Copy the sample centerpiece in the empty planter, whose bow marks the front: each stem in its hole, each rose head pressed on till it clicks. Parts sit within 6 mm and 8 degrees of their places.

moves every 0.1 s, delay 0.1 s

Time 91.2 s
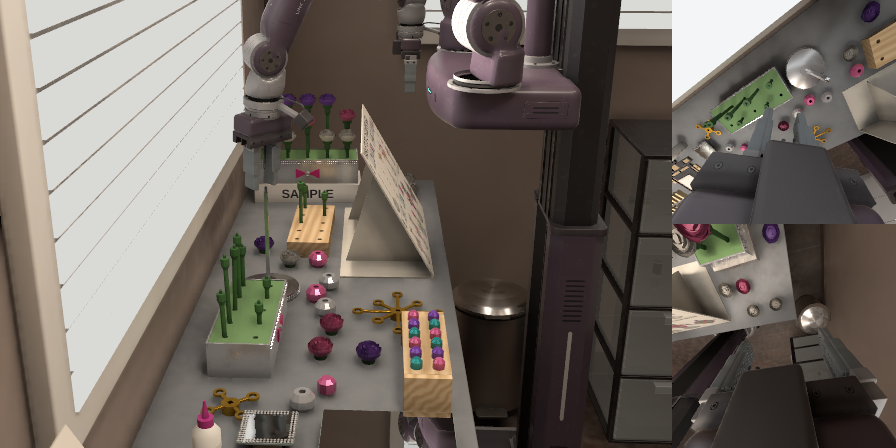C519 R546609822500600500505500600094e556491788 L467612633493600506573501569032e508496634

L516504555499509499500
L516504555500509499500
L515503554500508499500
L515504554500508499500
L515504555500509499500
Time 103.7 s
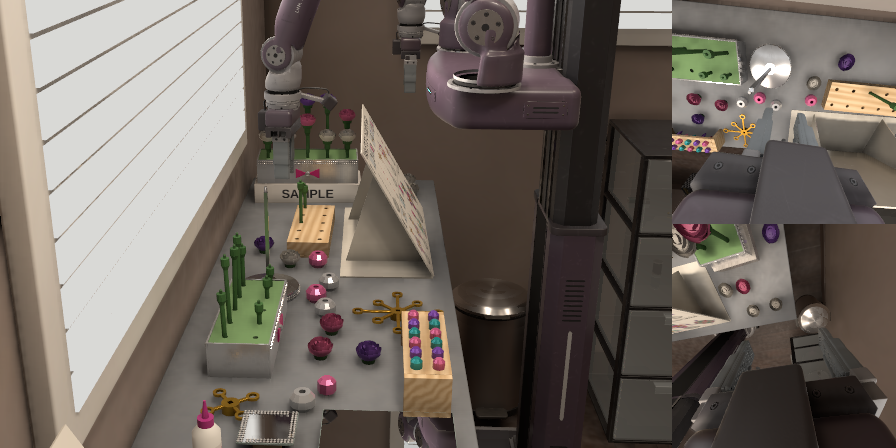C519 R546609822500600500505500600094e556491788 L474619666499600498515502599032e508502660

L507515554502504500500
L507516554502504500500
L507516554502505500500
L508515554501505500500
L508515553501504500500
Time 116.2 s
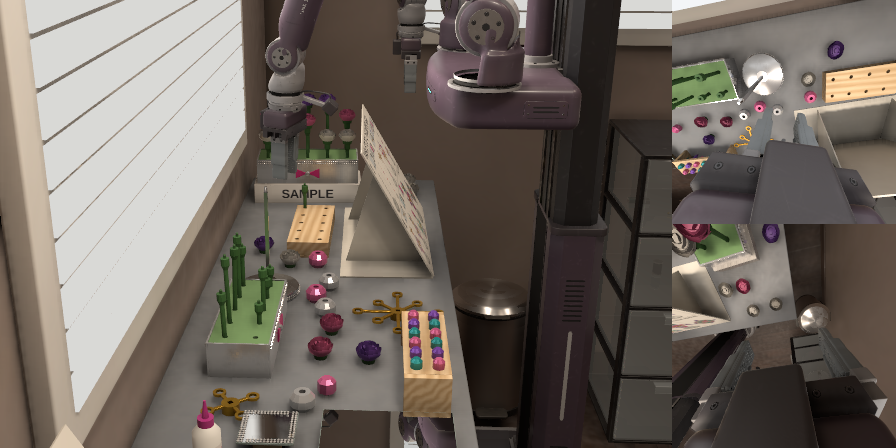C519 R546609822500600500505500600094e556491788 L474619668496600503540499592032e508500657

L506517551502508502500
L506516552502509502500
L506516552502509502500
L506517552502508502500
L506517552502508501500
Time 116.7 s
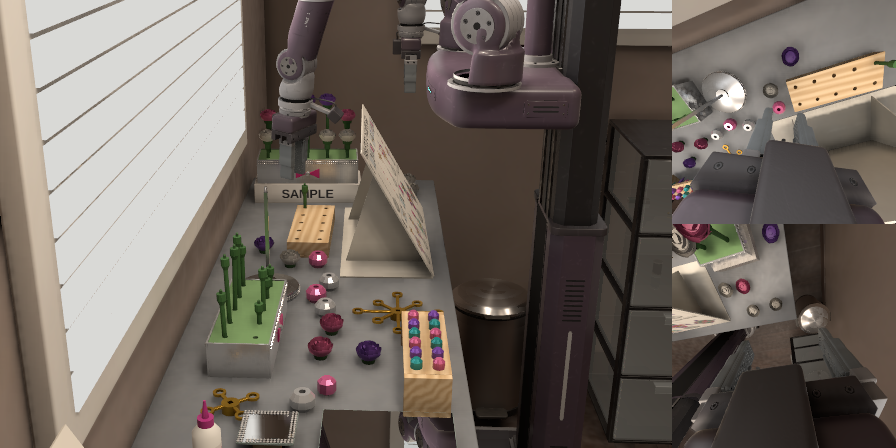C519 R546609822500600500505500600094e556491788 L477628696493600505553499585032e509510675

L507517552502508501500
L507517553502508502500
L506516552502508502500
L506516552502508502500
L506516550502508502500
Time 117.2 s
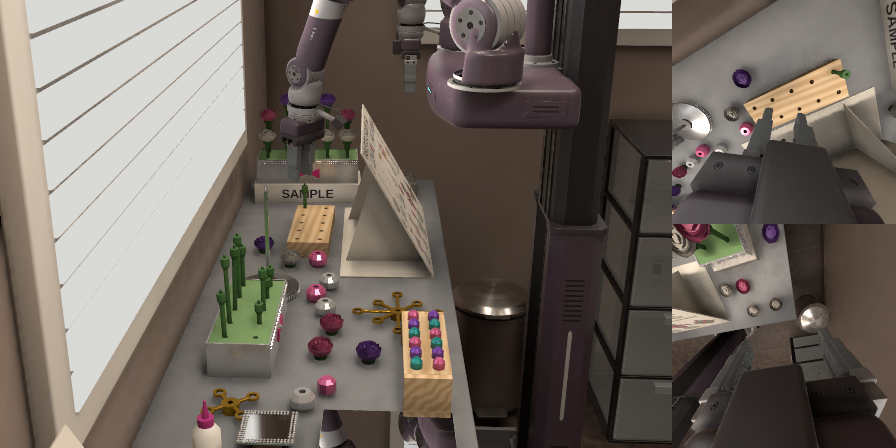C519 R546609822500600500505500600094e556491788 L479637723492599507564499577032e513523691

L506515546501508502500
L505513541501507501500
L505511534502505501500
L504509527502504501500
L503506520501503501500
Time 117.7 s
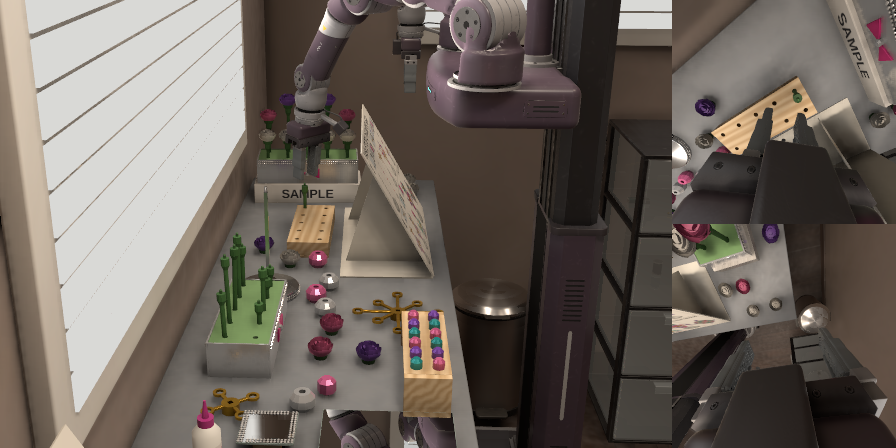C519 R546609822500600500505500600094e556491788 L481644744491599509572500569032e517537701

L502504513501502501500
L502502506
L501500502
hold
hold
hold
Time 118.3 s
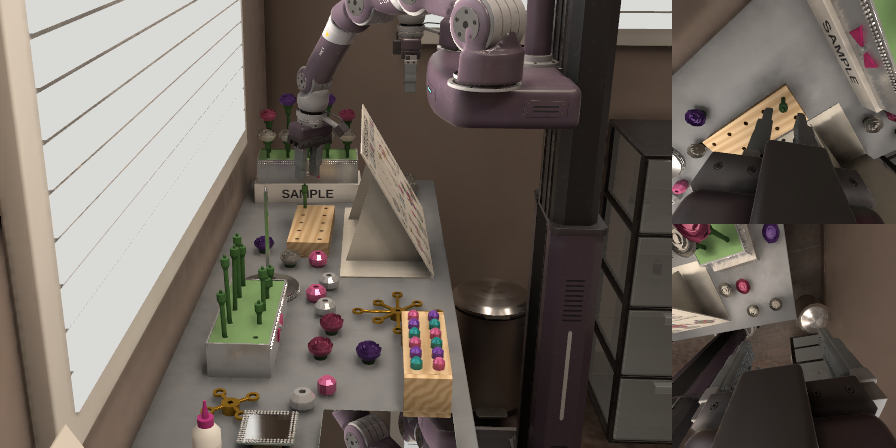C519 R546609822500600500505500600094e556491788 L481645747491599510573500568032e518540702

hold
L501506499
L500513499
L500519499
L499521499
L499518499
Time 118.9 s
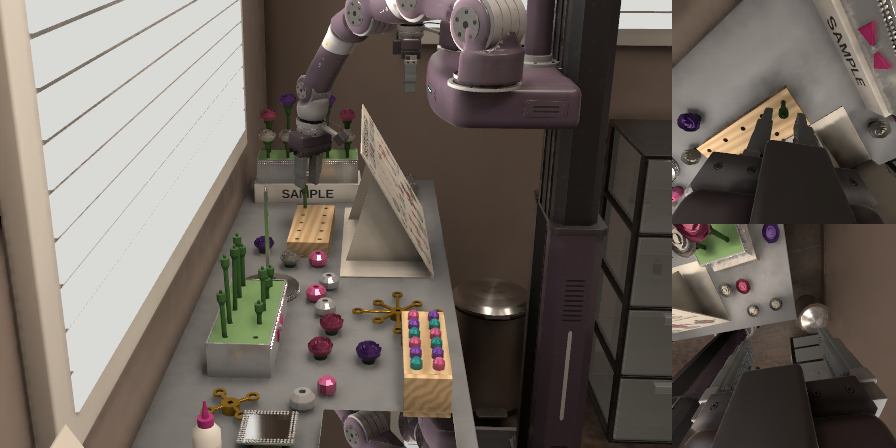C519 R546609822500600500505500600094e556491788 L481653748491599510573500568032e518548702

L500513500
L501507500
hold
hold
L501498498500501500468
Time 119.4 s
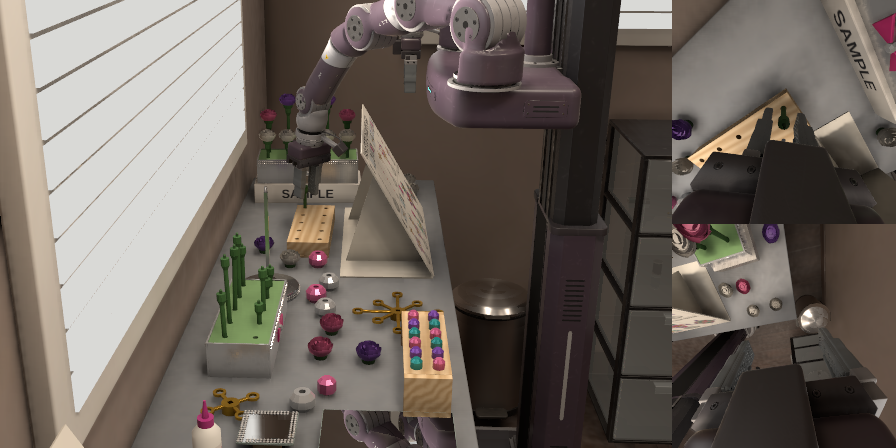C519 R546609822500600500505500600094e556491788 L481657748491599510573500568032e518552702

hold
hold
hold
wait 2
L501493499
L500485499
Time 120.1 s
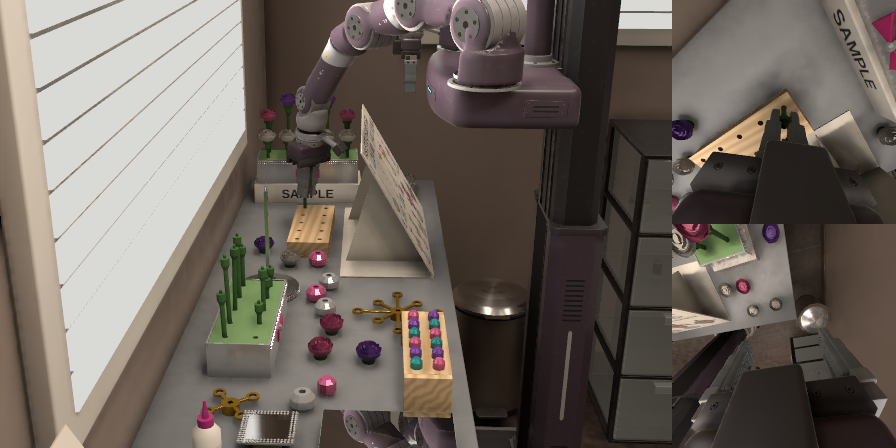C519 R546609822500600500505500600094e556491788 L481656748491599510574500567013e518551702

L500474500
L501467499
L501460499
L501456499
L501450499
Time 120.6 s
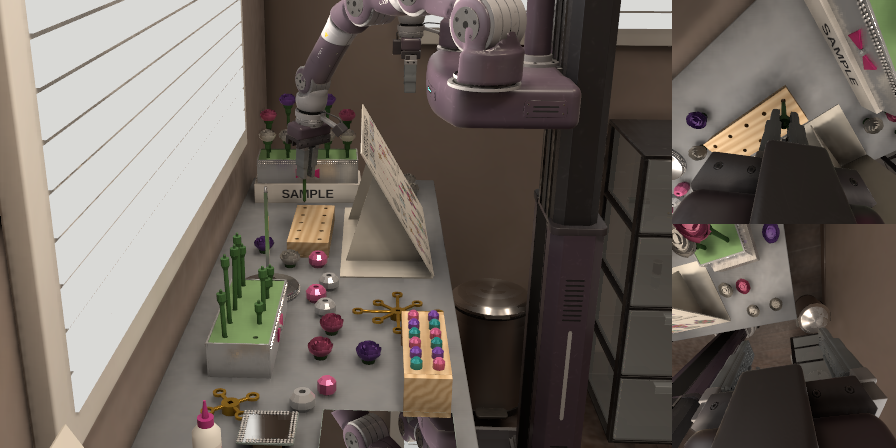C519 R546609822500600500505500600094e556491788 L480641748490599511574500567013e518534701

L501445499
L501442499
L501442497
L500443492500499500500
L499447484500498500500
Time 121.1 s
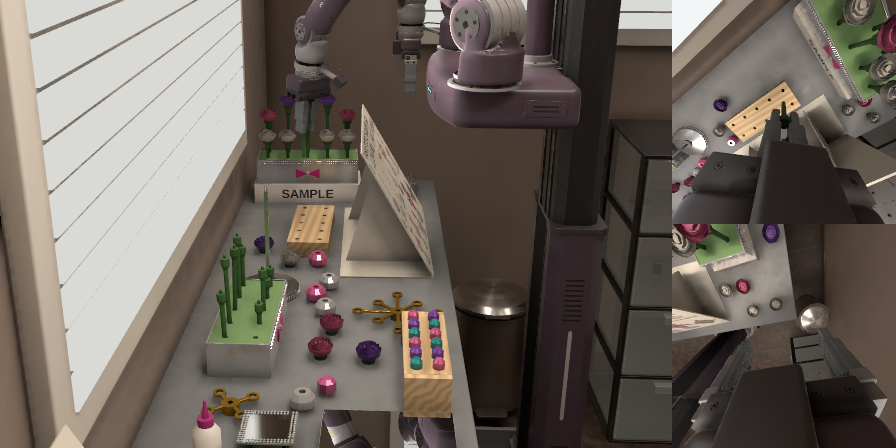C519 R546609822500600500505500600094e556491788 L480612747490599511574500567013e521511696

L498459469499497499500
L497473454499496499500
L496487445499496499500
L496496443499495500500
L495501442499495500500
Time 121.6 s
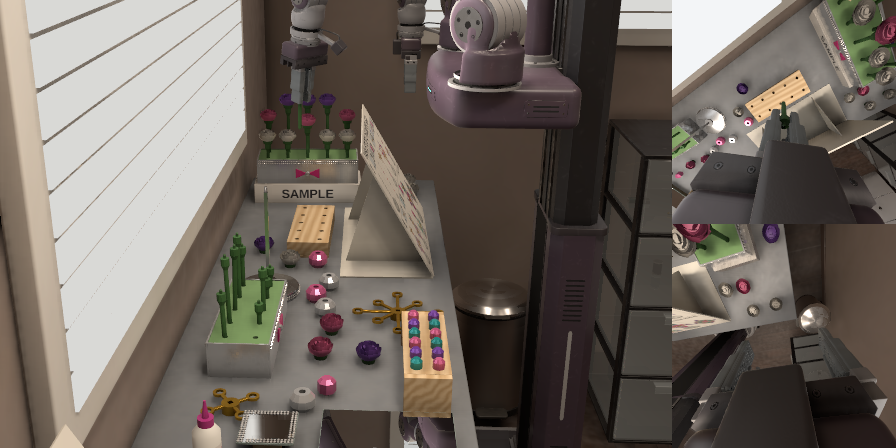C519 R546609822500600500505500600094e556491788 L479597727490599510570499572013e523495682

L495503442499495500500
L496503442499495500500
L496503442499495500500
L496503442500495500500
L495503442499495500500
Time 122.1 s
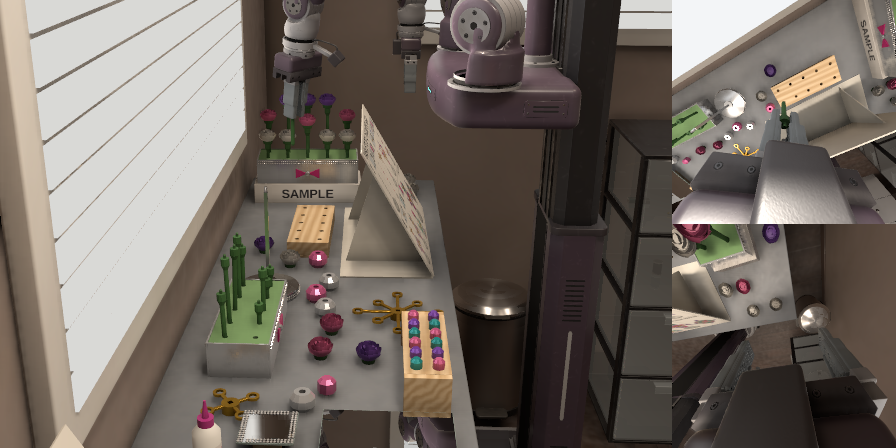C519 R546609822500600500505500600094e556491788 L476599697489599510563500578013e521488666

L495503442499494500500
L496503441499494499500
L495503442499495500500
L495503442499495500500
L495503442499495500500
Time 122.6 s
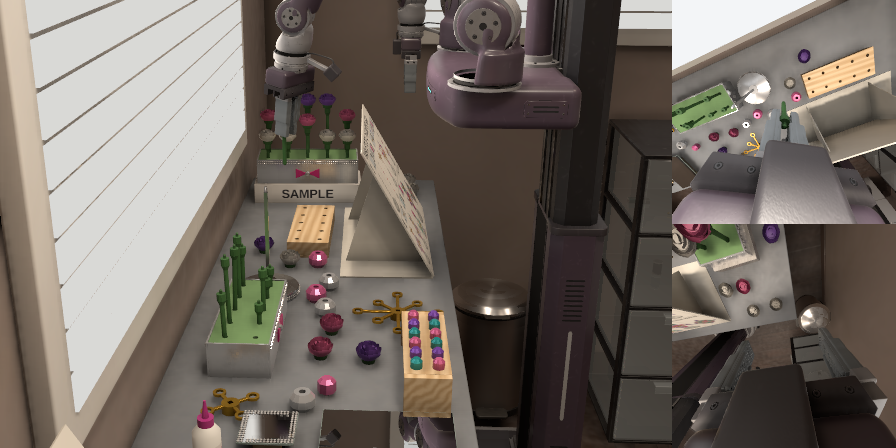C519 R546609822500600500505500600094e556491788 L473601667489599509556499583013e519487651

L496503442499495500500
L495503442499495500500
L495503441499495500500
L495503441499494500500
L495504442499494500500
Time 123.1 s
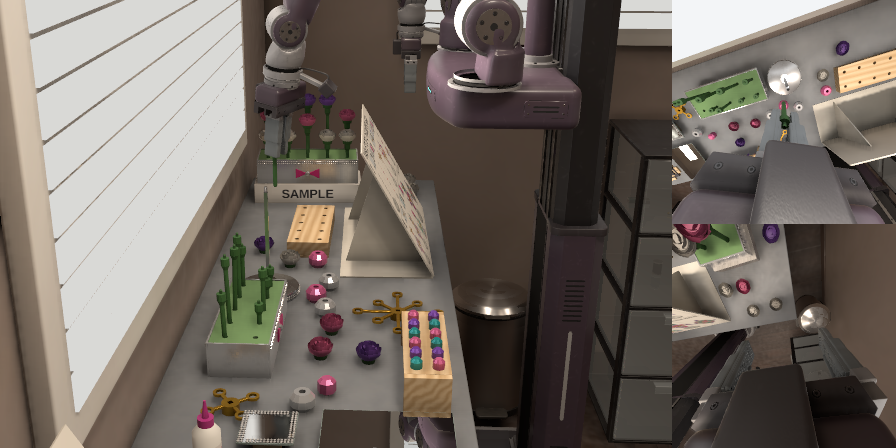C519 R546609822500600500505500600094e556491788 L471602637488599508548499588013e517488635

L495504442499495501500
L495503442499495501500
L495503441499495500500
L495503442499495500500
L495504442499495500500
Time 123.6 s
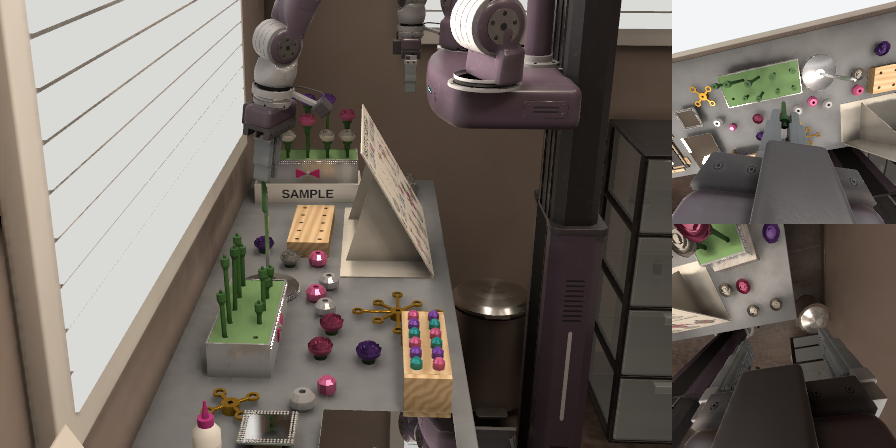C519 R546609822500600500505500600094e556491788 L468604607488599507540499592013e515494618

L494505442499495500500
L495511443499495500500
L495519447499495501500
L497533459499496501500
L498544472
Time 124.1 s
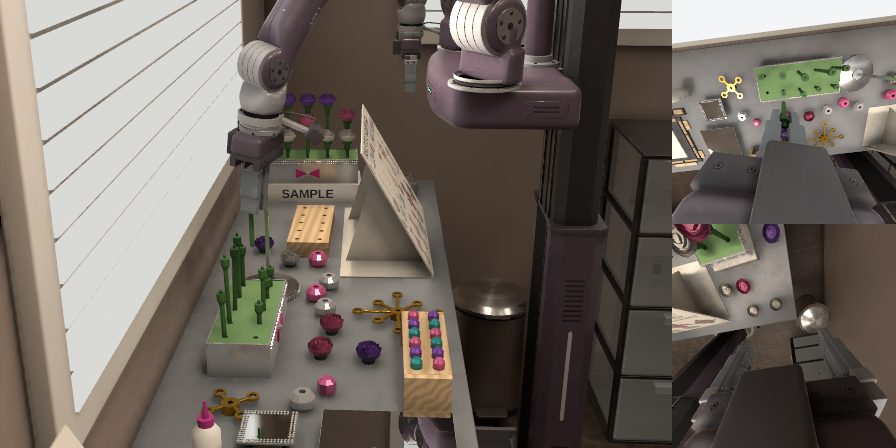C519 R546609822500600500505500600094e556491788 L466611579487599506532499595013e512506602

L499547485
L500544494499499501500
L501537499
L502531500
L501522500
